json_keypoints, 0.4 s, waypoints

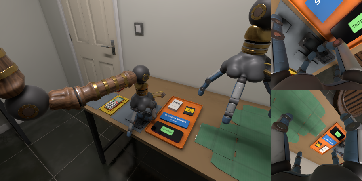R 623 -267 1045, 0 0 -100, 0 100 0, 195, tips 0 -110 179, 109 0 179, 0 109 179, -109 0 179. L 562 89 810, 6 0 -100, 5 -100 0, 14, tips 0 16 163, 135 0 166, 0 -17 163, -135 0 167. Base. Camera 105 -255 1358, 64 55 -53, 63 -78 -5
{"right": {"points": [623.6, -267.3, 1164.7, 623.4, -374.8, 1044.5, 623.5, -159.4, 1044.8], "thumb": [0.0, -109.6, 178.9], "index": [109.4, 0.0, 179.0], "middle": [0.0, 109.4, 179.0], "ring": [-109.4, 0.0, 179.0]}, "left": {"points": [555.5, 88.7, 929.6, 563.1, 72.3, 809.7, 561.4, 106.1, 809.8], "thumb": [0.0, 16.3, 162.9], "index": [135.1, 0.0, 166.5], "middle": [0.0, -17.0, 162.8], "ring": [-134.8, 0.0, 166.8]}, "base": [0.0, 0.0, 0.000]}

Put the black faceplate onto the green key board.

{"right": {"points": [623.8, -267.0, 1164.7, 623.5, -374.6, 1044.6, 623.6, -159.2, 1044.8]}, "left": {"points": [556.0, 117.1, 967.9, 563.9, 107.5, 848.1, 562.9, 127.5, 848.1], "thumb": [0.0, 14.9, 162.1], "index": [134.8, 0.0, 166.7], "middle": [0.0, -14.7, 161.4], "ring": [-134.6, 0.0, 166.6]}}
